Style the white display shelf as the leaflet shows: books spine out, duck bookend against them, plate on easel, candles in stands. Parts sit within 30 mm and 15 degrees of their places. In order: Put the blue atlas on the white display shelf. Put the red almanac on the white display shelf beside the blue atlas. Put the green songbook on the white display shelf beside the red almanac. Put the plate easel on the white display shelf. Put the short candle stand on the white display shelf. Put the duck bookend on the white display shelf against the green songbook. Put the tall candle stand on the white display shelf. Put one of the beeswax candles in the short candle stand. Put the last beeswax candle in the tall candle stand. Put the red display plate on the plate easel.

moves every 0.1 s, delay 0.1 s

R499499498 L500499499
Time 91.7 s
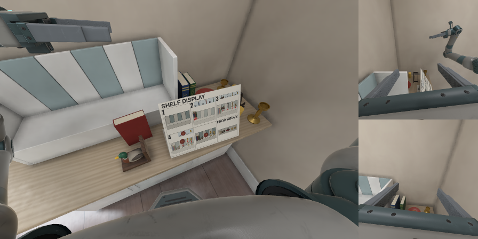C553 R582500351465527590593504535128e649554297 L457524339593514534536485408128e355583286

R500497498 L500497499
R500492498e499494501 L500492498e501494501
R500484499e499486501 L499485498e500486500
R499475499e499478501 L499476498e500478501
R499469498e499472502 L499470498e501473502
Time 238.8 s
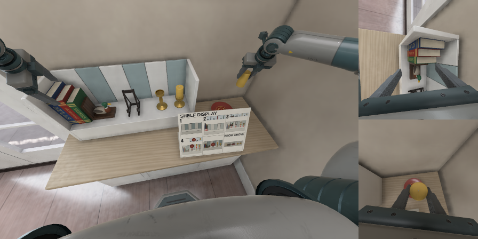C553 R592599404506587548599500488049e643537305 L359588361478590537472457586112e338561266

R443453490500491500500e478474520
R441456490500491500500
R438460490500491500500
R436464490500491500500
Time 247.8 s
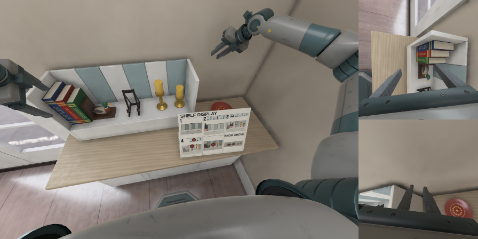C553 R556585432462572558587549496032e629541322 L362588343477590537472458586112e334559252

R540554480498510514496e530527469
R539556479498509515500e527525469
R537556478498509515500
R536557477497509515500
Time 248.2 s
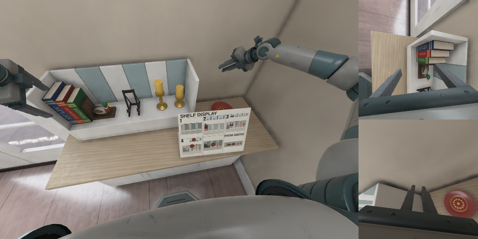C553 R569603426457567561577562486022e640551311 L362588343477590537472458586112e334559253

R535558477497509515500
R534558477497509515500
R533558477497508515500
R531556477497508514500
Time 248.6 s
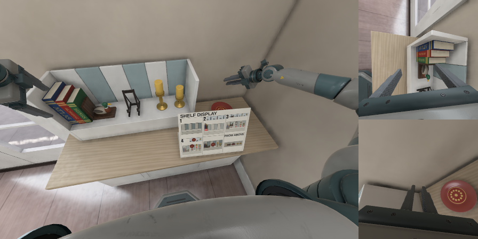C553 R580622419453561564563574477022e646559301 L362588343477590537472458586112e334559253

R530553478497507514500e507530480
R529552479497507513500e505532480
R530553479497506512500e502535483
R530554478497506511500e500538483
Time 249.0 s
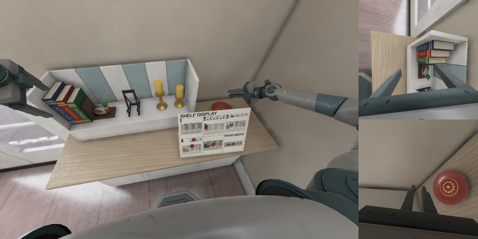C553 R589640412449555566548582469022e649568293 L362588343477590537472458586112e334559253

R530555477498505510500e498539483
R529556476498504509500
R529558476499503508500
R527556477499503506500
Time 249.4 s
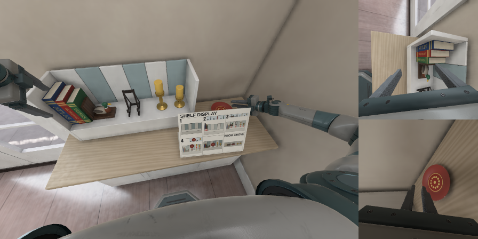C553 R599658405446551567536586464022e649580287 L362588343477590537472458586112e334559253

R525551479
R521541483
R515530486500501501500
R509519491
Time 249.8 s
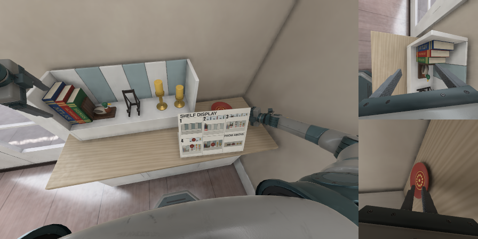C553 R607675398445548568531587463022e646593283 L362588343477590537472458586112e333559253

R505510494
hold
hold
hold
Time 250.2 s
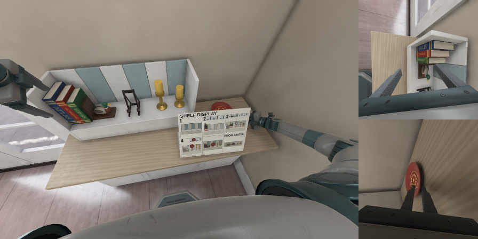C553 R610680396445548568530588463022e645596282 L362588343477590537472458586112e334559253

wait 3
R498498500
hold
hold
R499499499
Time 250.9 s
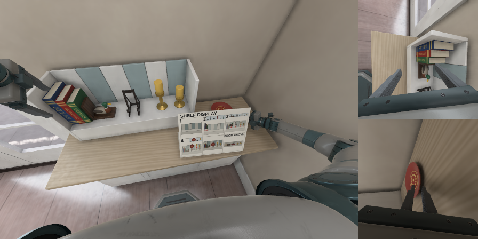C553 R609680396445548568530588462022e645596282 L362588343476590537472458586112e334559253

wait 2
R497502501
R495506504
R492510508
R490512511
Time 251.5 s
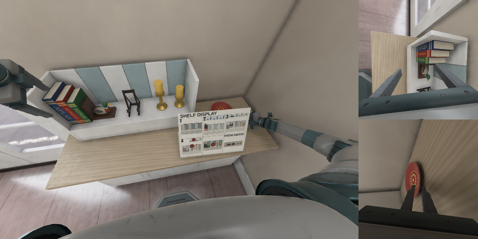C553 R609681397445548568530588462022e644597283 L362588343477590537472458586112e334559253

R489511512
R489509511
R490504510
R490501510
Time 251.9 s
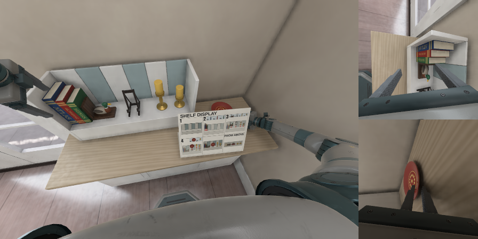C553 R606685400445548568530588462022e640601286 L362588343476590537472458586112e334559253

R492500509
R493500508
R495500505
R497500502500500500478
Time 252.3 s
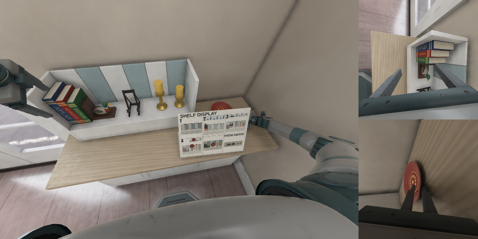C553 R603686404445548568530588462022e638602289 L362588343476590537472458586112e334559253

R500502499
R501504498
hold
R502502496
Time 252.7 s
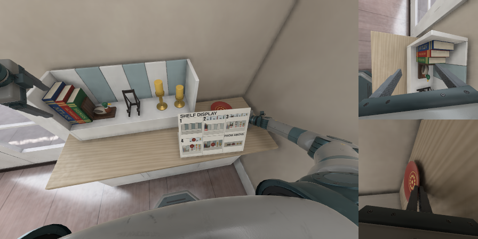C553 R602686404445548568530588463006e637603289 L362588343477590537472458586112e334559253

R501495497
R501487498499500499500
R500472499
R501458499
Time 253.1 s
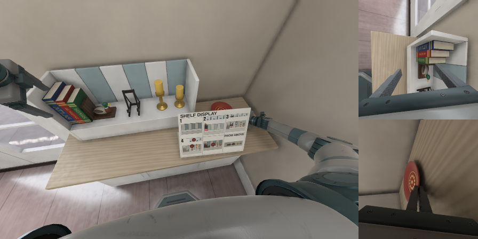C553 R603686404445548569530588463006e638603289 L362588343477590537472458586112e334559253

R500443500497499498500
R500434500496498497500
R501436500493497494500
R502444499491497491500e516443508
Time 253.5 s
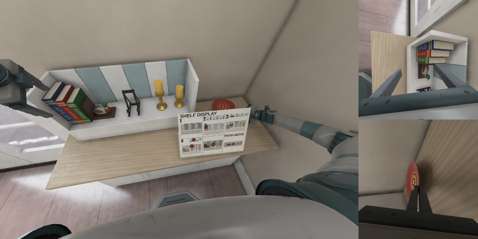C553 R603671404446552567533585460005e645589288 L362588343476590537472458586112e333559253

R503450499490496489500e510451509
R504452499490494486500e506461508
R505450500491491483500e502465511
R506450500492487480500e499471511
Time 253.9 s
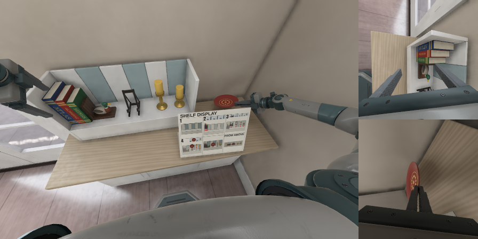C553 R603654404450565557544576452006e650570290 L362588343476590536472458586112e334559253

R506449500493483478500
R507449499495479477500
R506450499496476477500
R505451499496474478500
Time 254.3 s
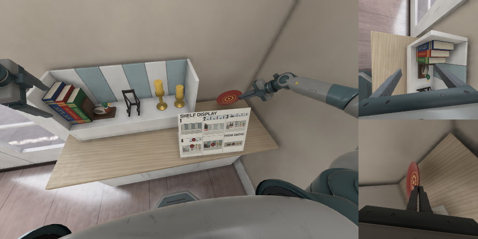C553 R605639404459581542569558456006e650561294 L362588343476590537472458586112e334559253

R502451499496472479500
R500451497495471481500
R496451495495470483500
R492451492495469484500
